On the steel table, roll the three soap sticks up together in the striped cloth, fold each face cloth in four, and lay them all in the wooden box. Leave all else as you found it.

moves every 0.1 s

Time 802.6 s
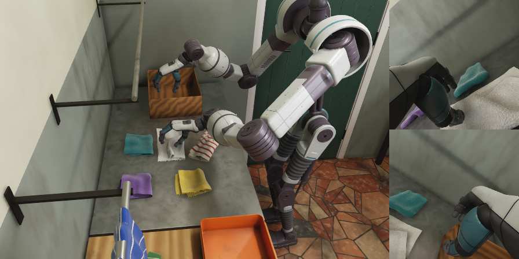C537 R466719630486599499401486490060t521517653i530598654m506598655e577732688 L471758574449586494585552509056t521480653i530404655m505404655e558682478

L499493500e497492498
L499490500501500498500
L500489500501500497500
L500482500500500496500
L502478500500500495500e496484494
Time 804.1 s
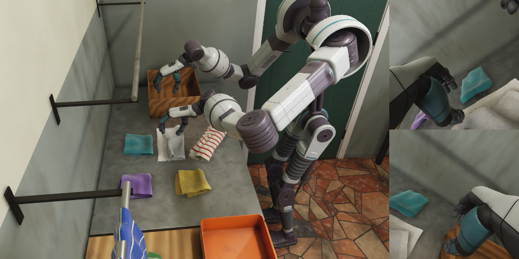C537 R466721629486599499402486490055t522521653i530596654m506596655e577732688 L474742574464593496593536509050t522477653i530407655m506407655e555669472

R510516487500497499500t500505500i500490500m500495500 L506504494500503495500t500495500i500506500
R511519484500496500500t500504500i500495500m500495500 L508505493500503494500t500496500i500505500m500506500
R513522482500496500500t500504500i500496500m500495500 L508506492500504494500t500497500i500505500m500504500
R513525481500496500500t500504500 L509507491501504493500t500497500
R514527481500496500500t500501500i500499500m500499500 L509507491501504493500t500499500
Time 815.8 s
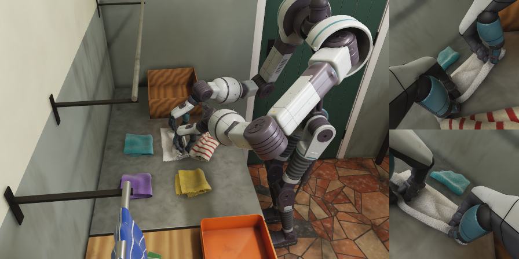C537 R480769607491600498403491476000t520548654i527568655m506566654e600743681 L488768574484599503597516481007t521459654i530432656m506431656e561672467

Lt501495499i500505499m500504499
Lt501486496i499509496m500507497
Lt502477493i499514494m500509496
Lt503472490i499517492m501510495
hold
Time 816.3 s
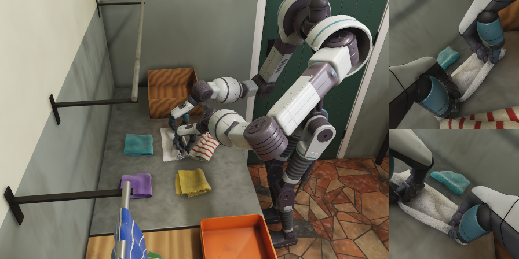C537 R480769607491600498403491476000t520548654i527568655m506566654e600743681 L488768574484599503597516481002t520457653i532435655m506434654e561672467

Li498516493
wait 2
L500502499
R499500501500500500500 L498499499500499500500
R498495501500500501500 L496494498
R497489501500499501500e495497505 L494489498
R495485500500499502500e493496506 L492484499500499500500
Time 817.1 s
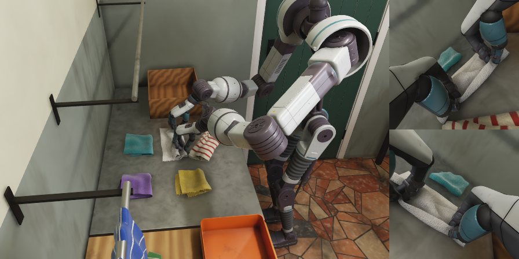C537 R480766608490599498403490476000t520548654i527568655m506566654e599743682 L487765573484599503597516482001t520456653i530435655m506434654e561671467

R495484500499499502500e492496504 L491483500
R495485500499499501500e493498502 L491484500500499499500
R493483500499499501500 L489482499e494487500
R491482500500498502500 L487482499500499500500e494486501
R489481500500498502500 L485481500500499501500e494487501
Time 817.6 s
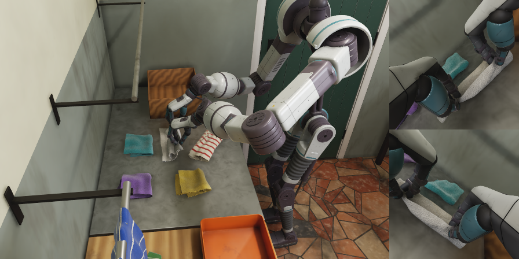C537 R476757608487599497404486474000t520548654i527568656m506566654e594741683 L481755573484599502597516483001t519456653i530435655m506434654e559664467

R488481500499499502500 L485482501e494489502
R487482500499499502500 L485481500e494489501
R486481500 L484480500500499501500e495489501
R488482500500499501500 L486482500e495489502
R488482500 L486483500e495489502
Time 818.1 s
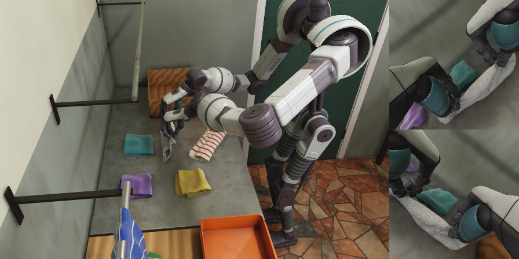C537 R469747607484599496405483472000t520548654i527568656m506566654e587738683 L473745573483598502597517485001t519456653i530435655m506434654e555658468

R488483500 L487483500e495489501
R488483500 L488482500e495489501
R488482500 L488482501e496489501
R489481500 L488481501e496488501
R490484500 L489483501e496489501
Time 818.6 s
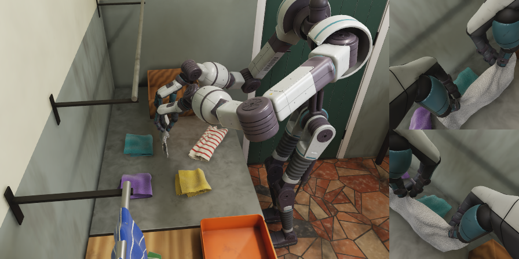C537 R463737607483599495406483472000t520548654i527568656m506566654e578735681 L466736573483598502597518485001t519456653i530435655m506434654e553652468

R491487500 L491486500e497491501
R492489500 L492489500e498493500
R494491500 L494492500e498495500
L498497500e499498500
L499498500e500499499
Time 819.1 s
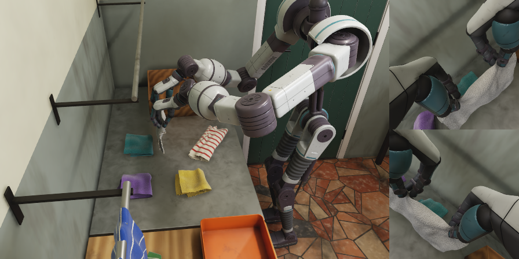C537 R459732608484599496406483472000t520548654i527568656m506566654e574733680 L463731573483599502597517485001t519456653i530435655m506434654e551649469

R500499500 Le501499499
hold
hold
hold
hold
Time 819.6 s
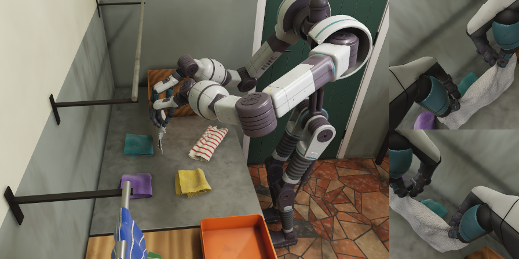C537 R459732607483599495406483472000t520548654i527568656m506566654e574733680 L463730573483598502597517485001t519456653i530435655m506434654e552649469

hold
hold
hold
hold
R496502502499500501500 L496502502501500501500
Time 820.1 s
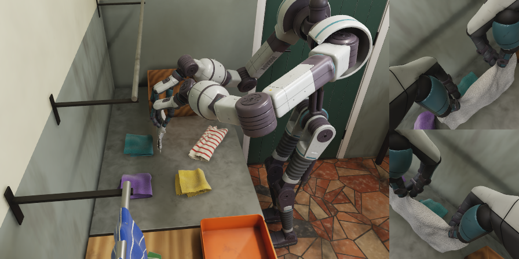C537 R459732608483599495406483472000t520548654i527568656m506566654e574733680 L463730573483598502597517485001t519456653i530435655m506434654e552649469

R493503504499500502500 L493504503501500502500
R490506505499500503500 L490506504500500503500
R489507506499500505500 L489507505500500505500
R490509506499500505500 L490510505501500506500
R493510506498500506500 L493511505501500506500
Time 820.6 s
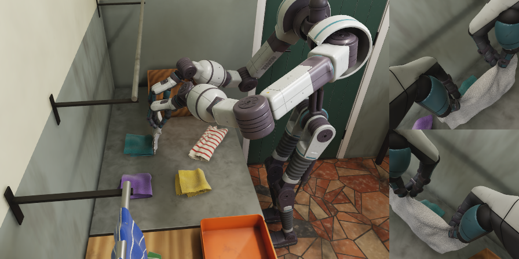C537 R454735610478597494407477472000t520548654i527568656m506566654e576733682 L458734575476597503596524485001t519456653i530435655m506434654e551654471

R497511505498500506500 L497512504501500506500e501514503
R501515504498500507500 L501514504501500507500e504516501
R504516504498500507500 L505517503501500508500
R506518503498500507500 L506517502501500508500
R507516502498500507500 L508516501501500507500
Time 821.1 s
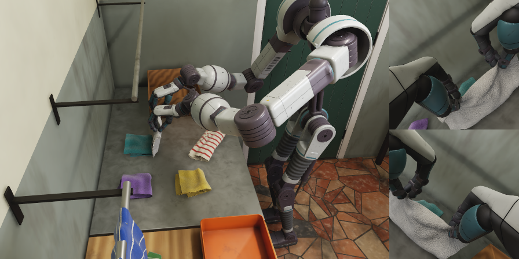C537 R454742612466594490410465473000t520548654i527568656m506566655e586737684 L458741577465593505592536486001t519456653i530435655m506434654e553664472

R509515501498500507500 L509515501501500506500
R512513502498500506500 L512514501501500506500
R514513502499500505500 L514513501501501506500
R515512502499500504500 L516512501500500505500e509513497
R515511501499500504500 L515511501500500504500
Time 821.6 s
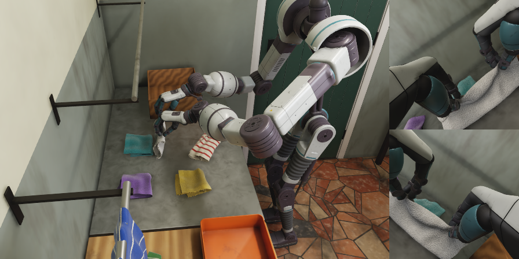C537 R460749613457590488414455474000t520548654i527568656m506566655e598741686 L464747578455589507588545486001t519456653i530435655m506434654e559673471

R515511502499500504500 L515512501500500504500
R515512502499500504500 L515513501501500504500
R515512501499500503500 L515512501501500503500
R515511501499500503500 L515511501500500503500
R515511501499500503500 L515511502500500503500e506509500
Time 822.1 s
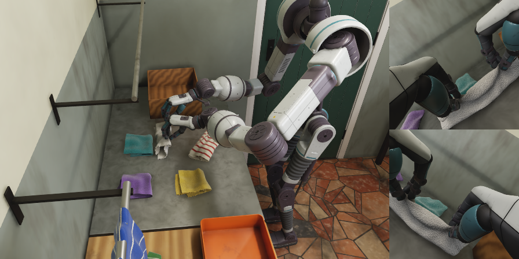C537 R467754613452586486417450475000t520548654i527568656m506566655e611744686 L472753579450586507585551486001t519456653i530435655m506434654e564680470

R514511502 L514511502
R513510502499500502500 L513511502500500502500
R513510501 L513511501
R513511501500500501500 L513511501500500501500
R513510501 L513510501500500501500
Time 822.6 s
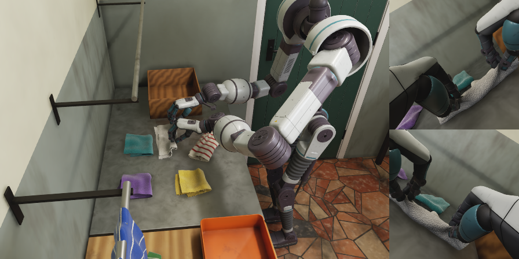C537 R475760614449585485419447476000t520548654i527568656m506566655e621745686 L479758580447585508584553487001t519456653i530435655m506434654e567685470

R513511501 L513511501
R512511501500500501500 L512510502500500501500e504506500
R511509501 L511509501
R511509501 L510509501
R507506501 L508507501
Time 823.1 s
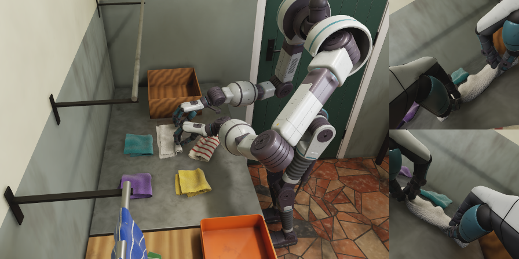C537 R481765615448584485420446476000t520548654i527568656m506566655e629746685 L485763580446584508583554487001t519456653i530435655m506434654e570688470

R505505501 L506505501
hold
R501501500
hold
hold
Rt504527489i502480492 L501500500t504476491m500508496
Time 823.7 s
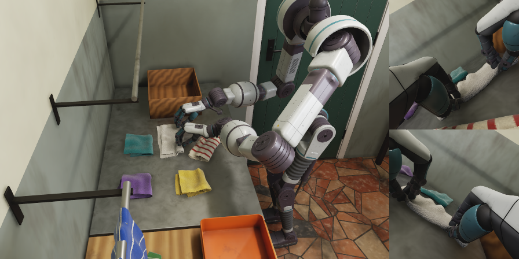C537 R482766615448584485419446476000t520548654i527568656m506566655e631746685 L486765580446584508583554487001t519456653i530435655m506434654e571689470

R501500500t503516494i502490496m500500498 Lt504486495i499506497m500500498
R502499501t501494498i501508499m500513499 L502500500t502504499i500489500m499487500
R503499501t500478500i499519500m500516500 L502500500t502518500i500474501m500477500
R503499500t501476500i500515498m500520500 L503500500t502521501i500479500
R503500500i500516499 L503499501i500486499m500488500
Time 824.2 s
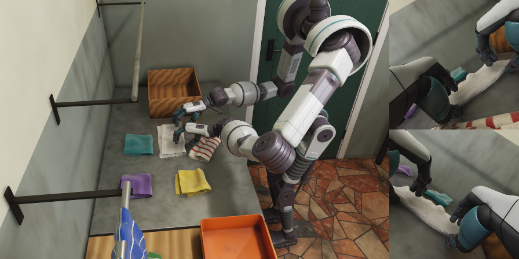C537 R483766615448584485420446476036t521529653i530584654m506587654e632746686 L487765580446584508583554487039t521471653i530412655m506412654e571690470

R503500500t500494500i500508500 L504499501t500505500i500497499
R503500501 L504500500t500503500
R504500501 L503500500t500503500
R504499500t500497500m500500501 L503499500
R504499500 L503498500t500503501
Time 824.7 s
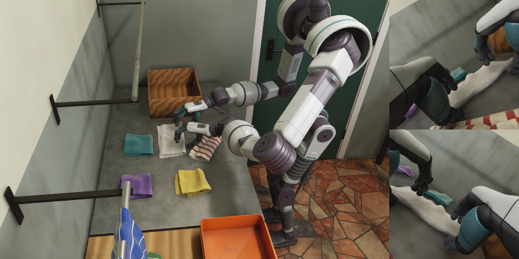C537 R485765615448584485419446476044t521526653i530591655m506591655e633746686 L489764581446584508583554487044t521474653i530410654m506409654e572690469

R503497500 L504497500e499496498
R504496500500500499500 L504496501500500499500
R504494500500500498500t501500500 L504495501
R504495501t500501500 L504495501500500498500t500499500
R502493501501500498500 L503493500500500497500
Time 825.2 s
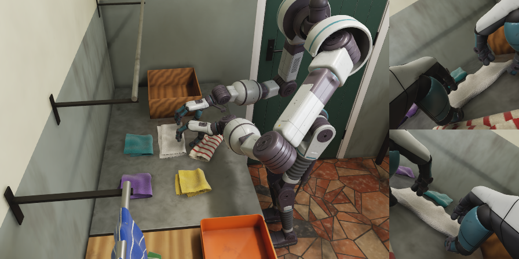C537 R488763616450585485418448476045t521525653i530591655m506591655e634745687 L491762581448585508584552487046t521476654i530410654m506409654e571688468

R501490500501500497500t500501500 L501490500499500496500
R500486499501500495500 L500487501499500495500
R500484499502500493500 L499484501499500494500
R499481500502500493500 L499480501499500493500e490481496
R499480500502500492500 L500479501499500492500e488478496
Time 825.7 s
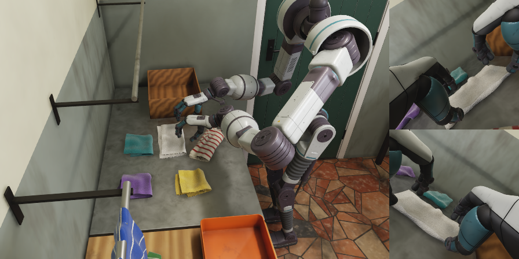C537 R488755616459590488413457474045t521525653i530590655m506591655e627744690 L492754581457590506589543486045t521475654i530410654m506409654e569682467

R500481499502500492500 L499480501499500492500
R499483499502500493500 L499484500499500493500
R499487500502500495500 L499487500499500494500
R499493500501500497500 L499492500
hold
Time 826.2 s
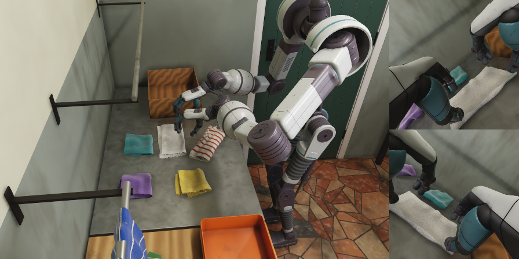C537 R488749615467594490410466473045t521525653i530590655m506591655e618744690 L492747581466594505593534485045t521475654i530410654m506409654e565675466

hold
R500495502 L498498500500503499500t500501499i500498500m500498500
R499489504500501500500 L494495500500506497500t500504499i500494500m500495500
R498484507500502500500 L491492499499509496500t500508500i500491500m500492500e495479495
R498483509500502500500 L489491500499511495500t500510500i500490500m500490500e493474495
